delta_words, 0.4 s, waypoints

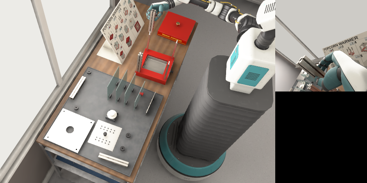R 189 1243 1265, -32 26 -91, -94 1 33, 20, tips 16 28 124, 23 63 126, 6 63 125, -11 43 55, -22 42 51. Base. Camera 1583, 7 86 51, 100 -8 0

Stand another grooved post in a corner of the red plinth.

R down 10 near 1 tipaway 0 close 14t505525492i498484494m500490495r500500500l500500500 B500500500
